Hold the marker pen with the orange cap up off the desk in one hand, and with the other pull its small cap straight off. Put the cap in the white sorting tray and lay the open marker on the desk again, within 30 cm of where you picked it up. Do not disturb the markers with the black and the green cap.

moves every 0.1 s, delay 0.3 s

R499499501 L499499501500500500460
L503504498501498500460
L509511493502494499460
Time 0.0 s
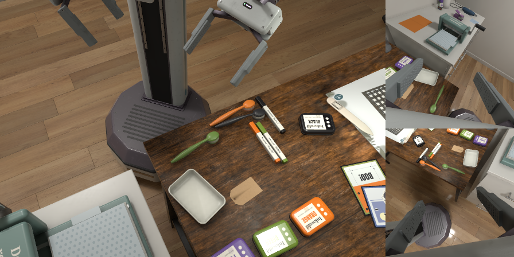C558 R454623393554577468463488408104e355566409 L509612354441552439426495567104e588569449

L516522486504489499464
L523531480505485498500
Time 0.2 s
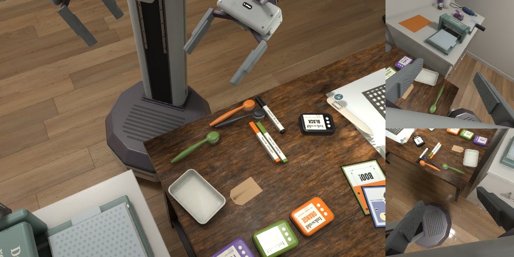C558 R454623393554577468463488408104e355566409 L509612353441553438425494566096e588569449

L526536479506482498500
L528538480507481498500
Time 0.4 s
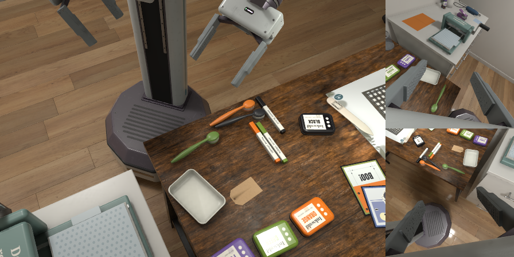C558 R454623393554577468463488408104e355566409 L512616351446555436421493561079e588569447

L527538484507481498500
L527539488506481498500
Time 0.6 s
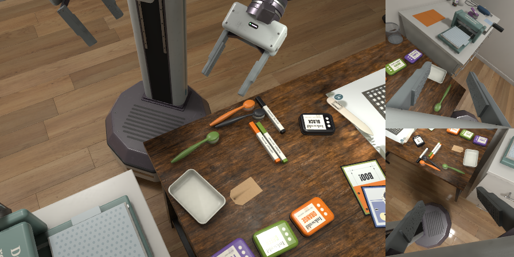C558 R454623393554578468463488408104e355566409 L518624346455558432414492551061e589570443

L526539492506481498500
L525538496507481498500
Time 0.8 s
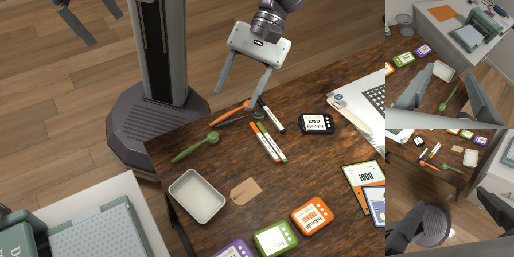C558 R454623393554578468463488408104e355566409 L523631342464562430408491539060e589571438

L524538501507481498500
L523539505507480498500
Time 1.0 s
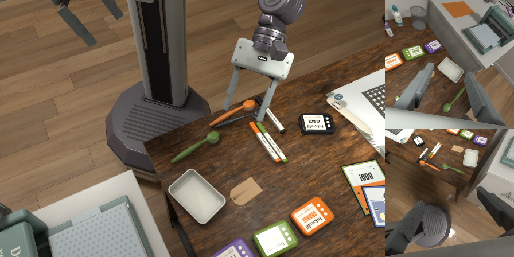C558 R454623393554578468463488408104e355566409 L529640340474565429404491526060e589573433

L522538510506481498500
L521538515506481498500
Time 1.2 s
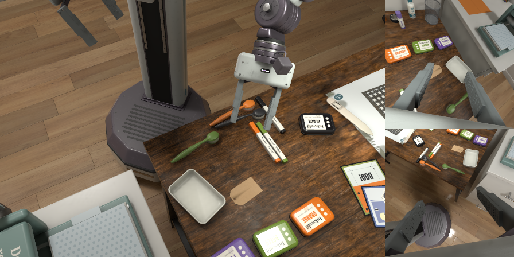C558 R454623393554578468463488408104e355566409 L534647339484569430401491513060e589574428

L521539522507481497500
L519539527507481498500
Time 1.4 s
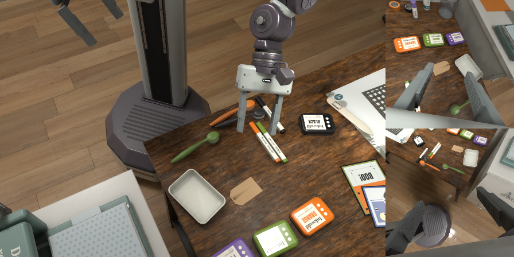C558 R454623393554578468463488408104e355566409 L539657341497573432400492496060e589577423

L515531525506485498500
L510520518504490499500
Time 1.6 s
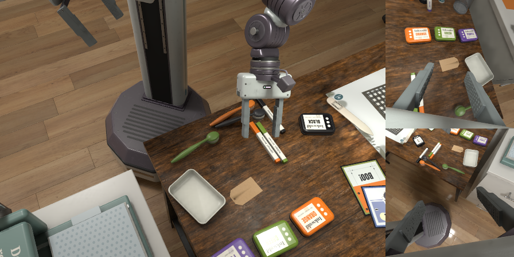C558 R454623393554578468463488408104e355566409 L542663345504576435401493486060e588580418

L506511512502494499500
L505509510502495499500
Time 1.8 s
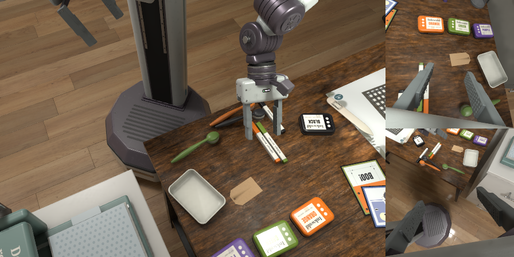C558 R454623393554578468463488408104e355566409 L546670350512578439403495474060e588585414

L505509509502495499500e497507490
L505509509502495499500e493493485
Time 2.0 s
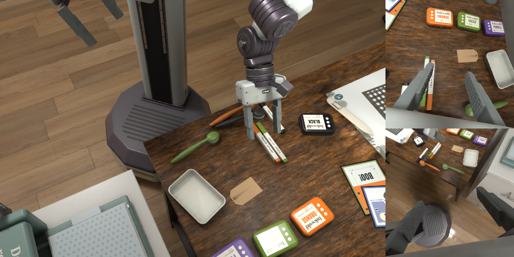C558 R454623393554578468463488408104e355566409 L547674352516579441405496469060e588588412

L504509509501495499500e492490485
R499500502 L502509510502496500500e494496487
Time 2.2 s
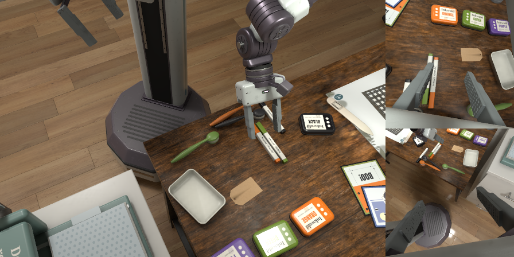C558 R454623393554577468463488408104e355566409 L548675354518580442406497467060e587590410

L504510511502495500500e494499485
L506513513502494499500e489495479
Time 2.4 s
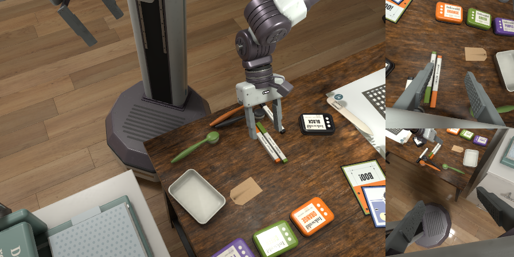C558 R454623393554578468463488408104e355566409 L549677355520580444407498463060e586587407

L505512512502494499500e488495478
Le492496486
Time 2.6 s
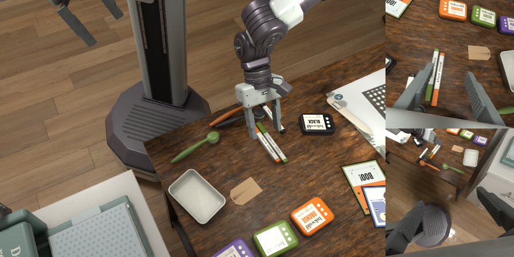C558 R454623393554578468463488408104e355566409 L550679357522581446408498460060e584587404

hold
hold
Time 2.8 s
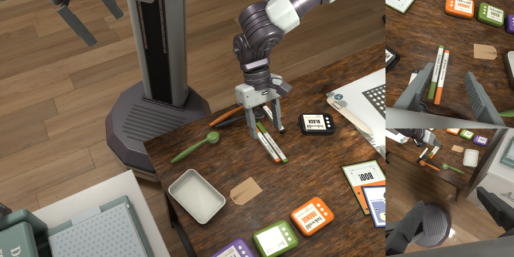C558 R454623393554578468463488408104e355566409 L551682359525581448410499456060e582585400

L500499502
hold
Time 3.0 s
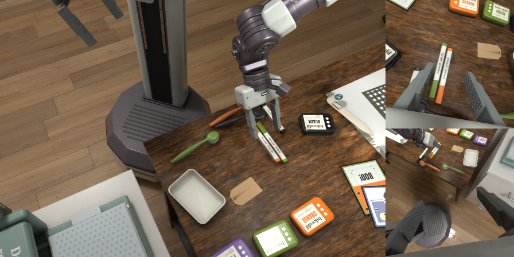C558 R454623393554578468463488408104e355566409 L551682359526582448411500455060e581585398

hold
hold
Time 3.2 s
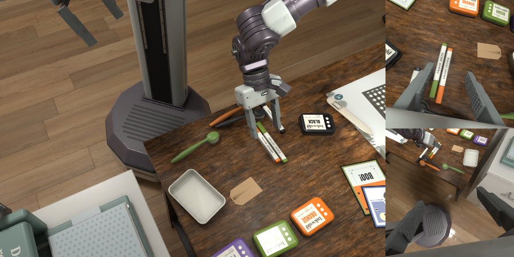C558 R454623393554578468463488408104e355566409 L551682360525582448411500455060e581585399

hold
L499499502e497494497
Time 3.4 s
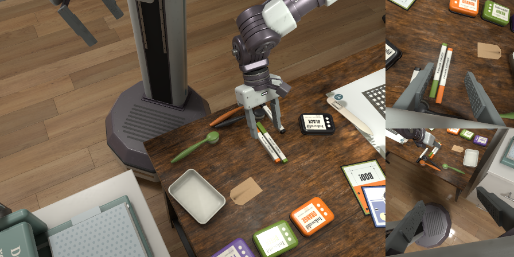C558 R454623393554578468463488408104e355566409 L551682360525582448411500455060e581585399

L499498503e496492496
Le497494497
hold
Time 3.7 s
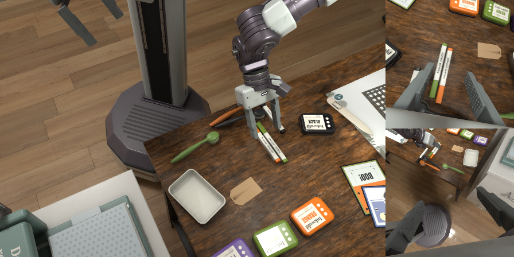C558 R454623393554578468463488408104e355566409 L551682360525582448411500455060e581584398

hold
L500499501
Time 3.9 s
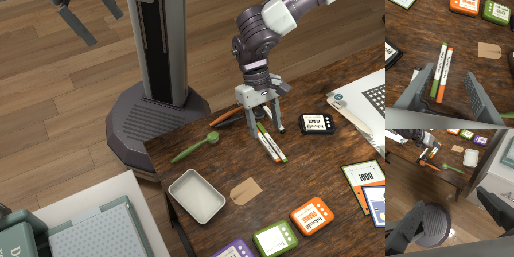C558 R454623393554578468463488408104e355566409 L551682360526582449411500455060e580583398

L500500500500500500460
L502505497500500500460
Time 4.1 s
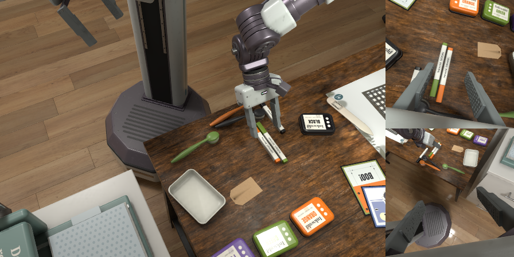C558 R454623393554578468463488408104e355566409 L551682360526582449411500455060e580583397

L505511494500500500460
L508518490500500500460
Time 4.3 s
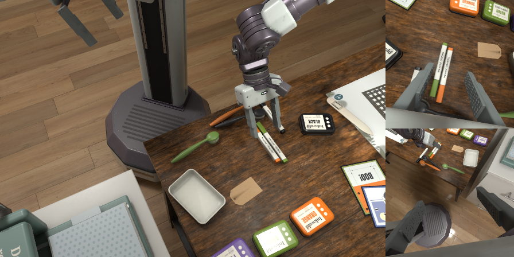C558 R454623393554578468463488408104e355566409 L551682360525582449411500455060e580583398

L509522487500500500460e512529517
L507520490500500500461e507521511
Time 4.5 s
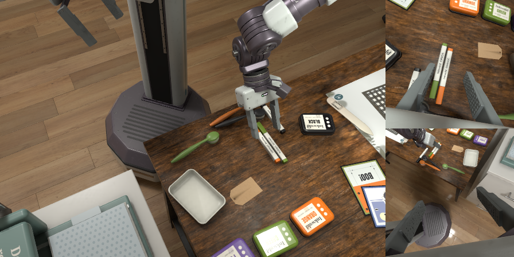C558 R453623393554577468463488408104e355566409 L552684359526582449411500455048e583587401

L504515494
L501511498
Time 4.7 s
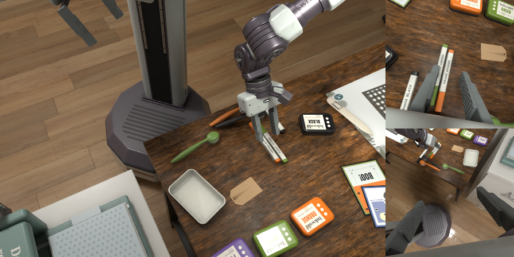C558 R454623393554578468463488408104e355566409 L554689356526582449411500455030e585593404

L500509500
L499507501
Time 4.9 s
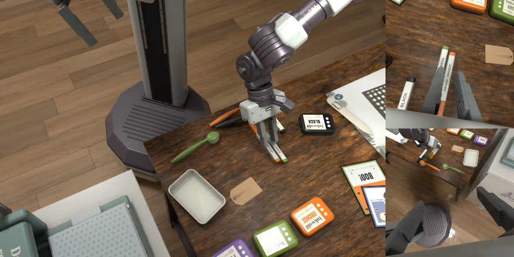C558 R454623393554578468463488408104e355566409 L555693354525582449411500455012e586596406

L499503501
L493502499
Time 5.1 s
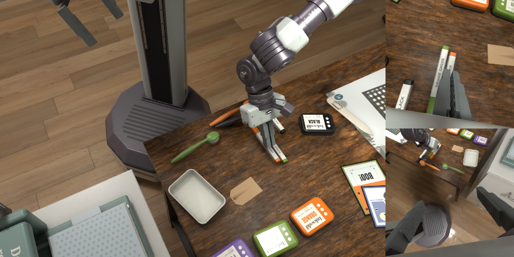C558 R454623393554577468463488408104e355566409 L555695354525582449411500455000e586597406

L489502496
L487502495
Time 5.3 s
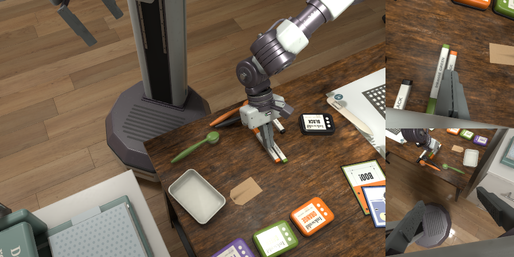C558 R454623393554577468463488408104e355566409 L555695354526582449411500455000e586598406

L488501495
L491494496
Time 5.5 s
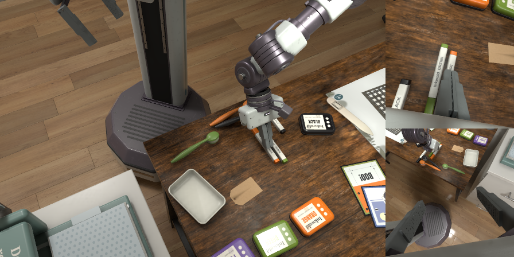C558 R454623393554577468463488408104e355566409 L553695353526582449411500455000e587606408

L495487498500500500526e494508492
L500481500e498490492
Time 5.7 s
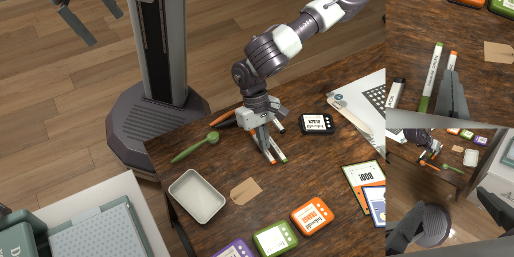C558 R454623393554578468463488408104e355566409 L551695352525582449410500455000e586615409

L502482503e499481493
L502489503e500487497
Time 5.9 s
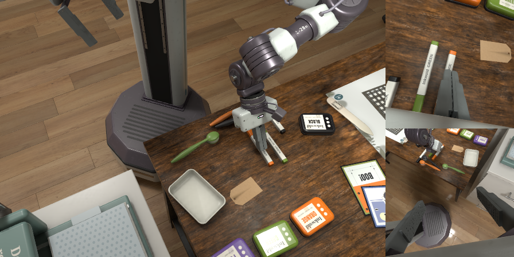C558 R454623393554578468463488408104e355566409 L550693351525582449410500456000e585618407

Le499495499
hold
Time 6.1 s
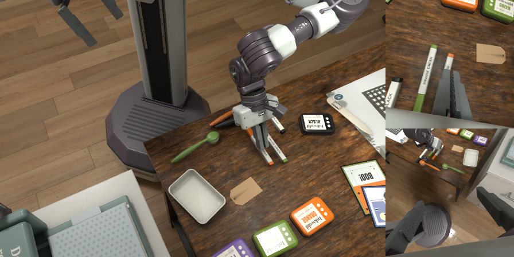C558 R454623393554578468463488408104e355566409 L550690351525582449410500456012e585614406

hold
L499498501
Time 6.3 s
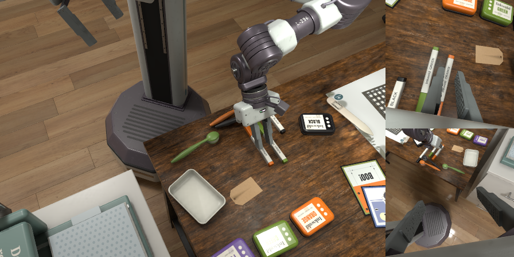C558 R454623393554577468463488408104e355566409 L550689352525582449411500455030e585612406

hold
hold
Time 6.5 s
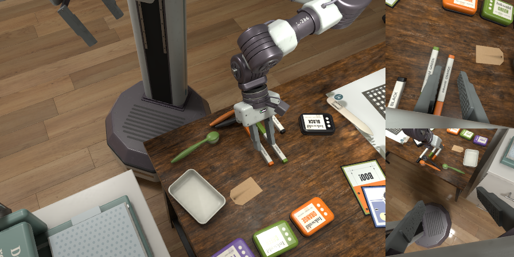C558 R454623393554578468463488408104e355566409 L550689351525582449411500455032e585612406

hold
L503504494500501500494
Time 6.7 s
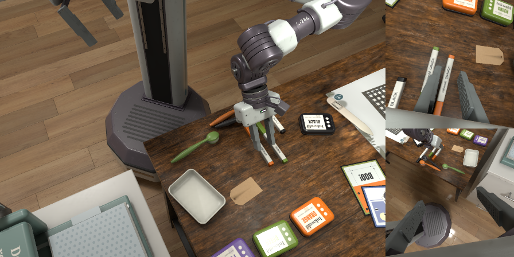C558 R454623393554578468463488408104e355566409 L550689352525582449410500455032e585612406

L506508487500502500500
L509511483500502500500
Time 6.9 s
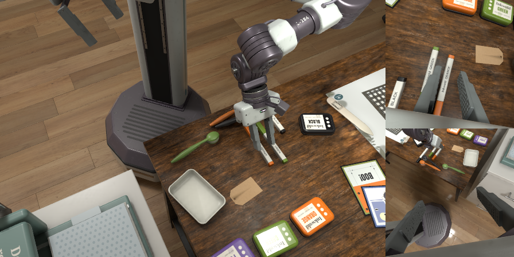C558 R454623393554578468463488408104e355566409 L550689352525582449410500455032e585612406

L508512484499503500500
L505513489
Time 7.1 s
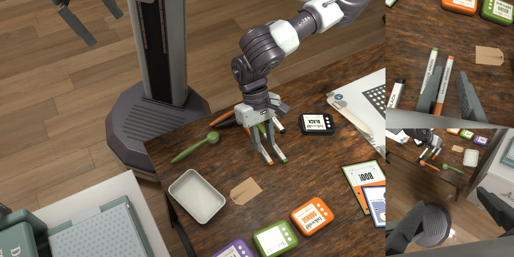C558 R454623393554578468463488408104e355566409 L552691349525582449410500456026e586609406

L502512496
L499509500
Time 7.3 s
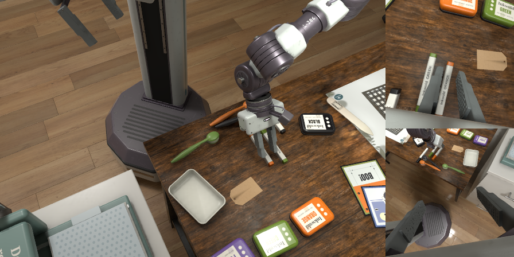C558 R454623393554578468463488408104e355566409 L553693346524582448409500458026e586607407

L500504501500500500500
L500501501
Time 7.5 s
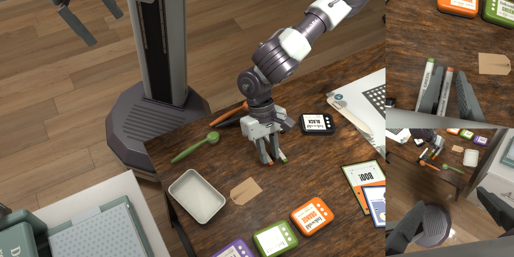C558 R454623393554578468463488408104e355566409 L554696344524582448409500459026e586607407

hold
hold
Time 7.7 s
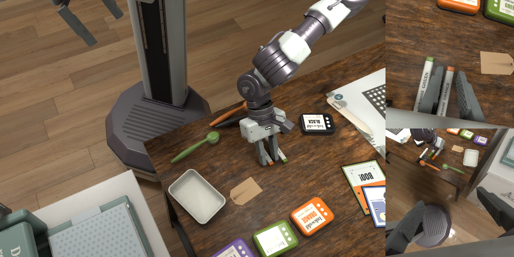C558 R454623393554578468463488408104e355566409 L554697344524582448409500459026e586608407

L499499501500500500474
hold
hold
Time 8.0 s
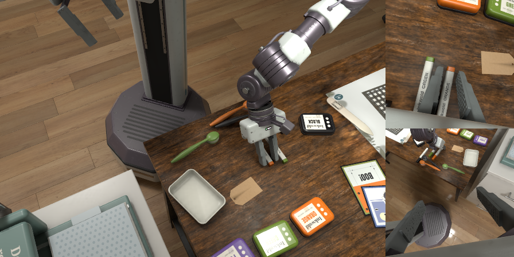C558 R454623393554578468463488408104e355566409 L554698344524582448409500459026e586608407

hold
hold
